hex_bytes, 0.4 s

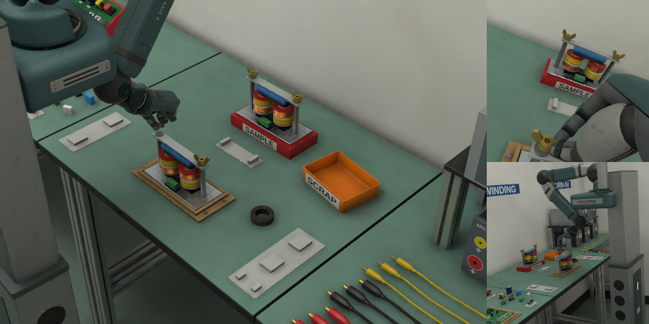R -195 985 1370, -13 95 29, 88 -3 48, 0, tips 15 39 124, 17 52 125, 7 45 63. Base. Camera 1136, 0 62 78, 100 1 0

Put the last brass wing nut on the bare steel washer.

7F682B8488217FD81EFFF800800800800800800800800800800800800
